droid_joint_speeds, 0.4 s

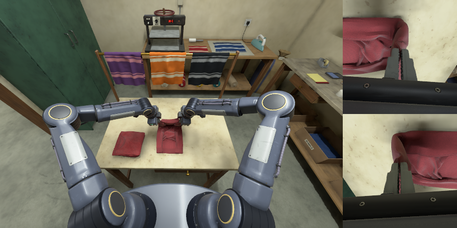R joints 16 56 39 97 -76 42 -27, 553 -63 932, 31 21 -93, -95 1 -31, 2. L joints 28 63 55 98 -86 52 -29, 554 86 931, 30 -21 -93, 95 -2 31, 4. Torso joints 590. Base. Head 0 50. Camera 52 0 1600, 64 0 -77, 0 -100 0

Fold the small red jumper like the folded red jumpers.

[0.00, 0.03, 0.00, -0.04, 0.02, 0.01, -0.04, 0.99, -0.01, 0.02, -0.01, -0.04, 0.01, 0.01, -0.03, 0.99, 0.000, -0.133, 0.000, -0.003, 0.00, 0.00]
